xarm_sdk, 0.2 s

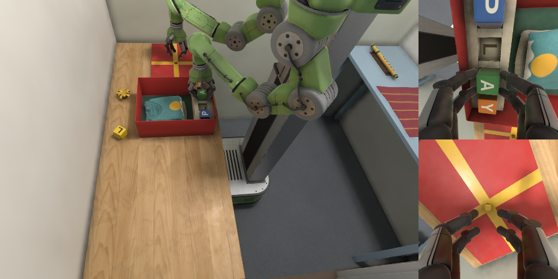R 370 -368 73, 0 0 -100, 86 -50 0, 32, tips 18 -24 147, 18 24 147, -18 24 147, -18 -24 147. L 272 -46 113, -11 0 -99, 99 -1 -11, 38, tips 18 27 147, 18 -27 147, -18 -27 147, -18 27 147. Base. Camera 398 689 894, -14 -52 -84, -99 11 10
right.set_servo_cartesian([370.3, -368.2, 73.1, 180.0, -0.1, 59.7])
right.set_gripper_position(217)
right.move_thumb(18.4, -24.5, 147.0)
right.move_index(18.4, 23.8, 146.8)
right.move_middle(-18.4, 23.6, 146.8)
right.move_ring(-18.4, -24.0, 146.6)
left.set_servo_cartesian([272.2, -45.9, 112.6, -173.7, 0.2, 89.6])
left.set_gripper_position(256)
left.move_thumb(18.4, 26.8, 146.6)
left.move_index(18.4, -27.2, 147.1)
left.move_middle(-18.4, -27.1, 146.9)
left.move_ring(-18.4, 26.8, 146.9)
base.move(0.0, 0.0, 0.0)

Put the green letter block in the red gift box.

right.set_gripper_position(216)
right.move_index(18.4, 23.5, 147.0)
right.move_middle(-18.4, 24.0, 146.9)
right.move_ring(-18.4, -23.6, 147.0)
left.set_servo_cartesian([272.2, -46.2, 116.2, -173.7, 0.3, 89.6])
left.set_gripper_position(274)
left.move_thumb(18.4, 28.8, 146.5)
left.move_index(18.4, -29.1, 146.1)
left.move_middle(-18.4, -28.1, 145.9)
left.move_ring(-18.4, 28.8, 145.9)
base.move(-0.1, 0.2, 0.0)
